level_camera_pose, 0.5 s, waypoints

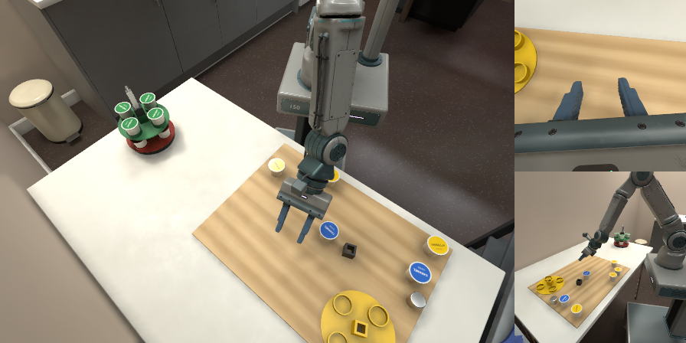R 60 632 237, -32 77 -56, -87 0 49, 46. Base. Camera 743, -2 84 54, 100 3 0
R515658309468577444413500549046 B500500500

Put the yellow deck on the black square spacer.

R548664273479577439405500532049
